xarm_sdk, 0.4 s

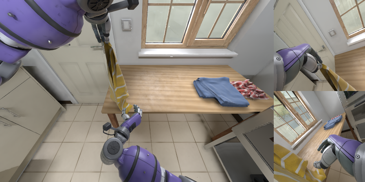R 425 38 942, 91 25 -34, 27 -96 0, 42, tips 15 19 124, 21 75 126, 4 75 126, -13 75 122. L 545 122 1248, 35 10 -93, -86 -35 -37, 0, tips 14 -44 122, 20 -58 125, 4 -55 125, -12 -51 121. Base. Head 0 46. Camera 144 0 1368, 70 0 -72, 0 -100 0
right.set_servo_cartesian([424.6, 38.1, 942.3, 179.4, -70.1, 16.2])
right.set_gripper_position(368)
right.move_thumb(14.6, 18.5, 124.4)
right.move_index(21.2, 75.1, 125.7)
right.move_middle(3.8, 75.0, 125.6)
right.move_ring(-12.7, 75.1, 122.0)
left.set_servo_cartesian([545.4, 121.7, 1248.0, -158.5, -2.1, -69.0])
left.set_gripper_position(0)
left.move_thumb(14.2, -44.0, 121.8)
left.move_index(20.5, -58.2, 125.1)
left.move_middle(3.9, -55.4, 125.1)
left.move_ring(-12.4, -51.5, 121.4)
base.move(0.0, 0.0, 0.0)
head.move(0.1, 45.8)

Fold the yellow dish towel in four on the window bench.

right.set_servo_cartesian([417.5, 42.1, 938.7, 179.3, -70.1, 14.4])
right.set_gripper_position(366)
right.move_thumb(14.7, 18.3, 124.4)
right.move_index(21.2, 75.2, 125.7)
right.move_middle(3.8, 75.1, 125.5)
right.move_ring(-12.7, 74.4, 122.0)
left.set_servo_cartesian([536.9, 127.2, 1244.7, -158.6, -1.1, -60.4])
left.move_thumb(18.7, -65.9, 110.9)
left.move_index(19.8, -41.6, 118.2)
left.move_middle(4.5, -47.5, 121.4)
left.move_ring(-12.4, -51.4, 121.4)
base.move(0.1, 0.0, 0.0)
